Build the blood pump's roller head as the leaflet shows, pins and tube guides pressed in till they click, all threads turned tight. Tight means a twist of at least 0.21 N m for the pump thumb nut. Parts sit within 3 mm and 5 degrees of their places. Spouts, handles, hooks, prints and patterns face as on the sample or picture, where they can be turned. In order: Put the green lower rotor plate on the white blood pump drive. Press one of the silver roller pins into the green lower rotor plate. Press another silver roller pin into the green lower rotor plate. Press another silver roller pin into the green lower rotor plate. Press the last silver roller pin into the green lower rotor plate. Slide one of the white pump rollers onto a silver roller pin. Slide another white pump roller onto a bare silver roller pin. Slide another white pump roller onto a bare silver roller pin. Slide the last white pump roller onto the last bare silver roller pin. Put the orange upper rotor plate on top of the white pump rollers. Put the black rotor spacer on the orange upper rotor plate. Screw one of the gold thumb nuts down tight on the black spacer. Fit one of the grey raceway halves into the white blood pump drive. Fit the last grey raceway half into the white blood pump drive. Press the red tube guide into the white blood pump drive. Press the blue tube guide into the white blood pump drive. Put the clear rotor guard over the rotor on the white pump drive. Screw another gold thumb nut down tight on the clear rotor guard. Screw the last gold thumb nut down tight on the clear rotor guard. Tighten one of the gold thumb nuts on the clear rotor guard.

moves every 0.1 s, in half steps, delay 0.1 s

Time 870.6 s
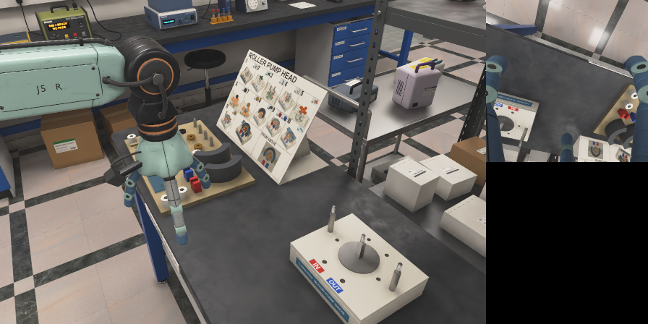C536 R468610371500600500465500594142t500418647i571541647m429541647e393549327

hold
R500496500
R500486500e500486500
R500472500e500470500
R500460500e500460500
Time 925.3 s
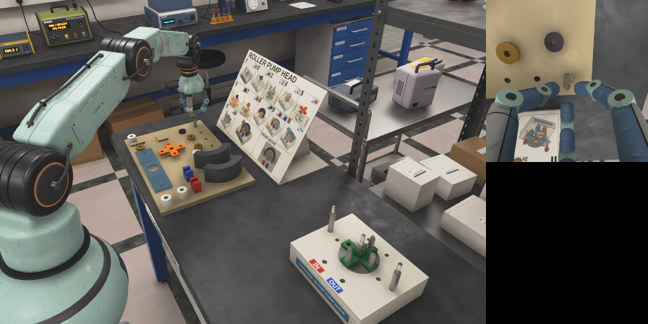C536 R451656547500600500508500600022t500481646i516509647m484509646e428577465

R500534500t500505500i495498500m503498500
R499540499
R497536500t500505500i495497500m503498500
R497522500t500505500i495497500m504498500
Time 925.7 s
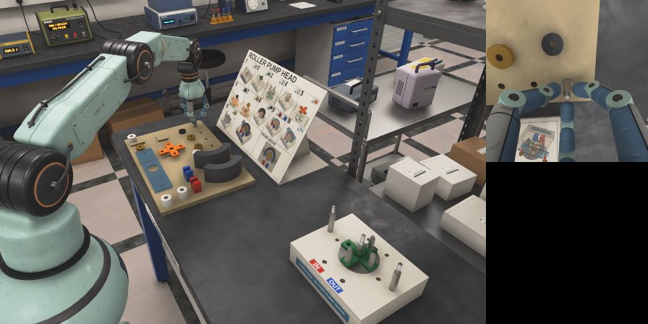C536 R451663547500600500508500600015t500485647i513508647m486508646e428581466

R500506500t500505500i495497500m504498500
Rt500503500i495497499m504498500
Rt500503498i495497497m503498498
Rt500510494i487492491m512493492
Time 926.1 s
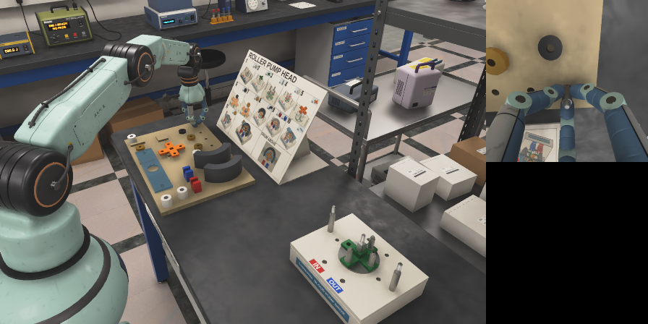C536 R451664547500600500508500600009t500488647i510506648m489507647e428581466

Rt500516490i479488485m519489486
R500496500t500518489i477487483m521488485
R503478497t500512494i484491490m514491491
R509458487
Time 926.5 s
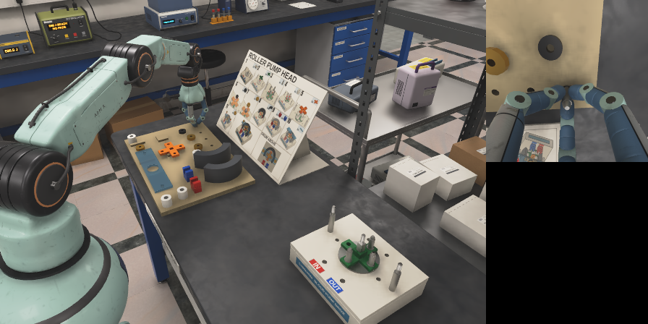C536 R451664547500600500508500600006t500490646i509505646m490506645e428580465

R527450462
R542454438
R551464422
R556474416499502501500t500513493i483490489m515491491
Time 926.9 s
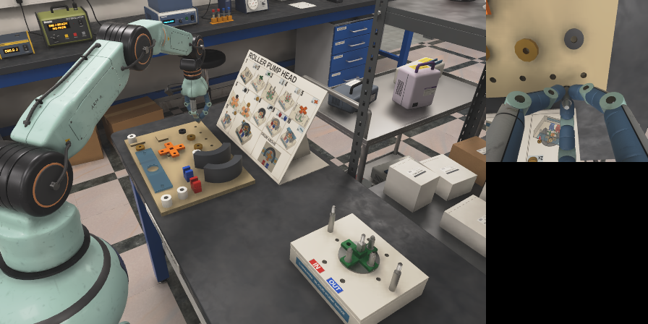C536 R457654537500600501508499600006t500489646i509505646m490506645e432561458

R559478413t500515492i481489487m517490489
R558482411t500517491i479488485m519488487
R556482413499502499500t500517490i478488484m520488486
R558482414t500515491i480489486m518489488
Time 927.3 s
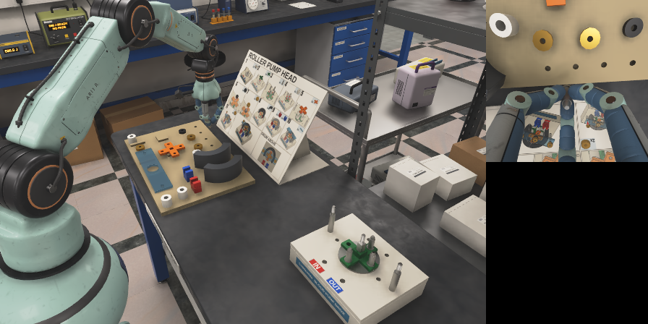C536 R470650518500600501509499600006t500490646i509505646m490506645e438546446

R558482414500502500500t500517490i478487484m520488486
R558484414t500514492i481489487m517489489
R558482414497502500500t500512494i483490489m514490491
R556482416497502500500
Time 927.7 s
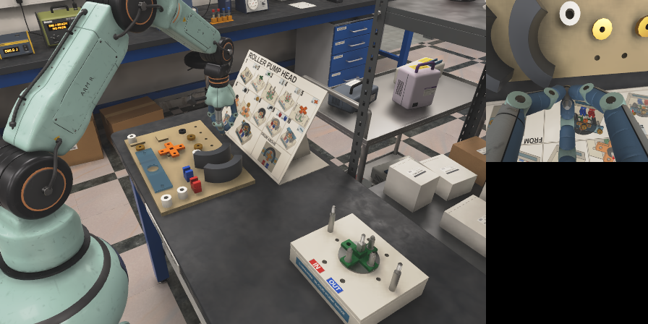C536 R483646499500600501511499599006t500490646i509505646m490506645e443537435

R559484416t500514492i481489487m517489489
R559484416499502499500t500513493i483490489m515490491
R559482413t500512494i484491490m514491492
R556482413499502501500t500513493i483490489m515491491
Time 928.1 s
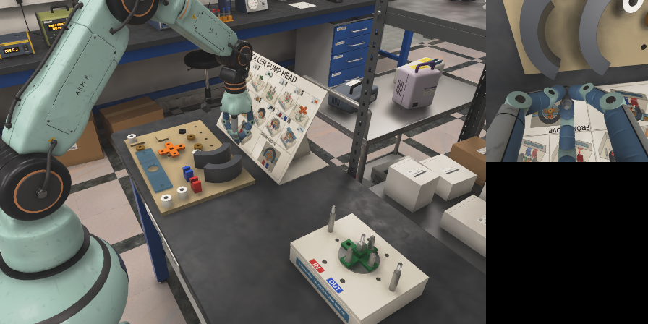C536 R496642480500600501512499599006t500489646i509505646m490506646e447532425

R558484414
R559484413499502499500t500512493i484491489m514491491
R559482413499502499500
R555482414t500513493i483490489m515490490
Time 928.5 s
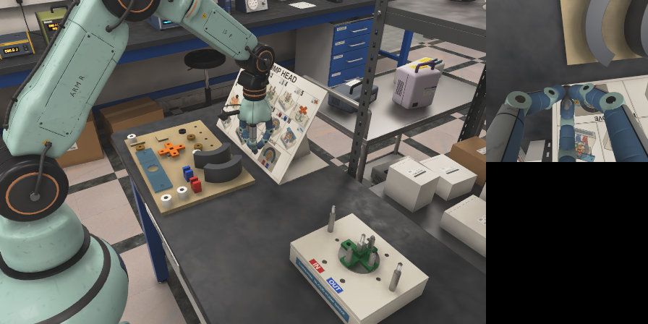C536 R508639461500600501514499599006t500489646i509505646m490506646e451529415

R558484414500502500500t500512494i484491490m514491491
R559484416t500513493i483490489m515490490
R559482413499502499500t500512494i484491490m513491492
R558484414t500513493i483490489m515490491
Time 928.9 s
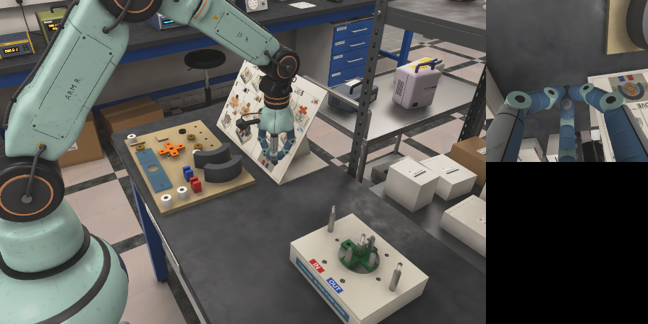C536 R521635442500600501515499599006t500489646i509505646m490506646e455528407

R558484414499502499500t500512494i484491490m513491492
R558484414
R559482413500502500500m514491491
R558486414
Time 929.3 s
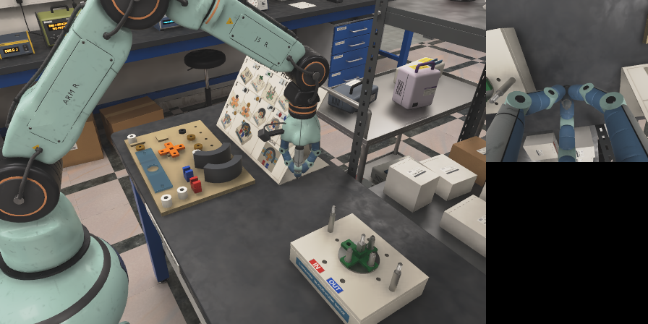C536 R534631422500600501516499599006t500489646i509505646m490506646e461529399

R558488414499502499500
R558494414t500513493i483491489m515490490
R558508414499502499500t500512493i484491490m513491491
R556528416
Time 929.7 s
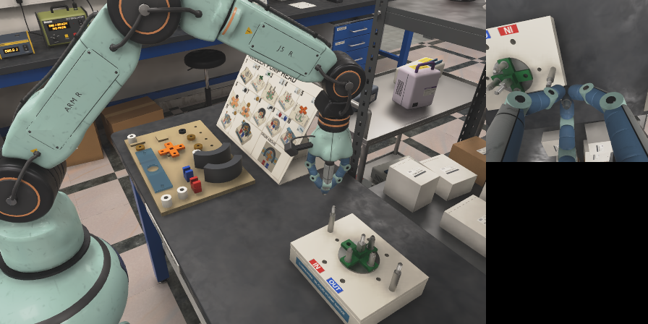C536 R546629404500600501517499599006t500489646i509505646m490506646e468534391

R545552430500502500500
R533570449t500514493i482490488m515490490
R519570474t500516491i480489486m518489488
R508560488t500517490i478488484m520487486
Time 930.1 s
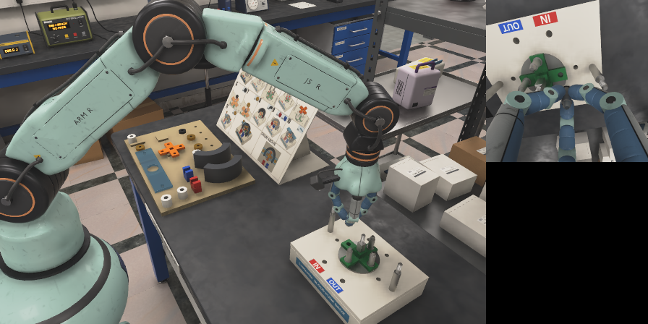C536 R555641390500600501518499598006t500489646i509505646m490506645e477544386

R501534499499500499500
Rt500512494i484491490m513491492
hold
hold
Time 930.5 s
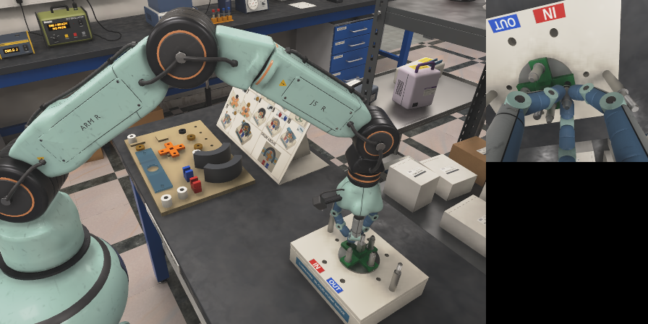C536 R556647389500600500518500598006t500489646i509505646m490506646e479546387

R497504500t500514492i482490488m516489489
R496508499t500517490i479488485m519488487
R497510500
R499514501m519488486
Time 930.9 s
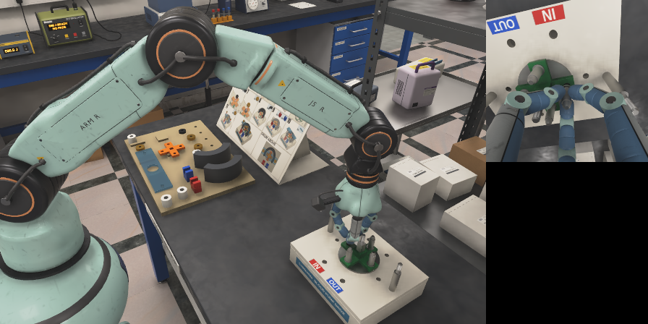C536 R556648389500600500518500598006t500489646i509505646m490506646e479546387

R499518501
R500522500t500519489i476486482m522486484
R500526500t500521487i473485479m524485482
R500530500t500523485i471484476m526483479
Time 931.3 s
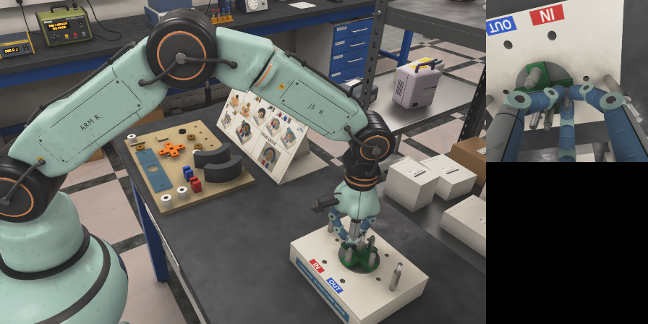C536 R555650389501600500518500598005t500490646i509505646m490506645e480547387

R500524500i471483476m527484478
hold
hold
R500518500t500512494i484491490m515491491
R500512500t500500501i499500500m500500501
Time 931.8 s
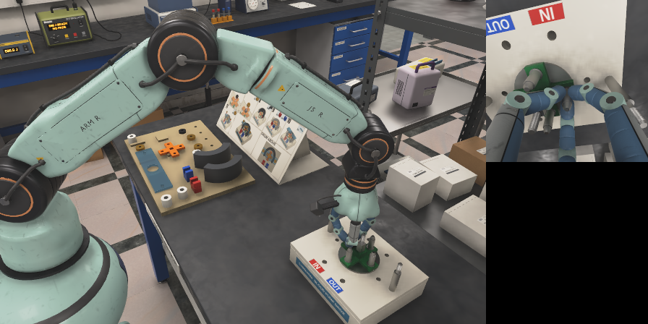C536 R555651389501600500518500598005t500490645i509505646m491506645e480547387

R500508500t500498500i501501500m498501500
R500506500t500496500i503502500m497501500
R500504500
R500496500m499501500
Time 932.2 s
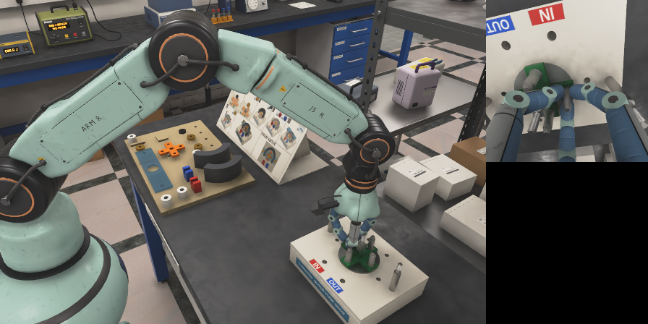C536 R556652389500600500518500598011t500486646i511507646m488507645e480547387

R499474501i502501500
R494452503t500499500i502501500m499501501
R478436509t500498500i502501500m498501501
R457430517t500498501i502501501
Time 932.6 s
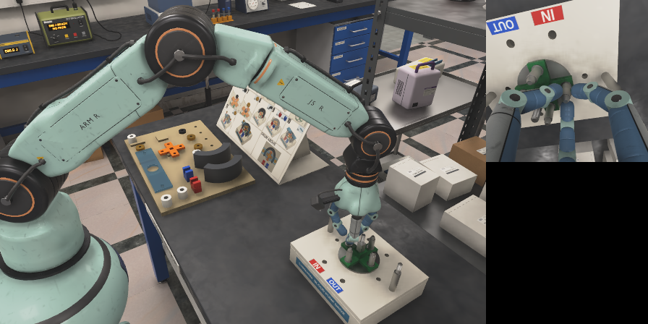C536 R554645390500600500518500598015t500485646i513508646m487508646e475541387

R432448529500502500500t500498501
R415476539t500493501i506504501m494503501
R408498543499504501500t500490500i508505500m491505501
R407510542t500492500
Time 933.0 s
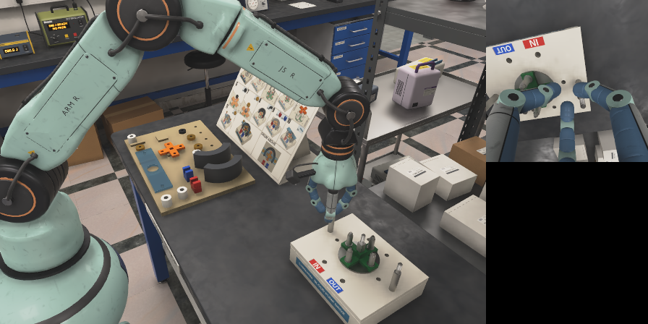C536 R539636397501600500520500598023t500480647i517510647m483510646e462528391

R407514542501502501500
R408516540501502501500
R407518542
R407516542500502503500i501500500
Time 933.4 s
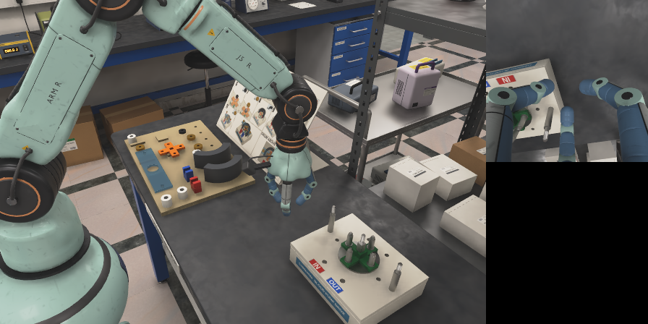C536 R518639406501600500522500598037t500474647i522513647m477513647e450520394

R407516542500504503500
R407518542
R407516542500502500500
R404516542501504501500
